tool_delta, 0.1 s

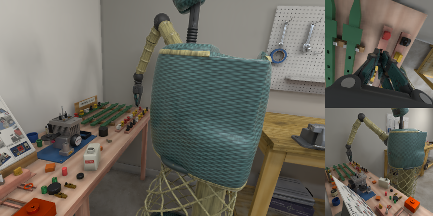R -195 426 1501, 0 100 0, 98 0 -20, 9. Base. Camera 529, 2 29 96, 100 -7 0

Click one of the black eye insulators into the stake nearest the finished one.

R492460474499500500491 B500500500
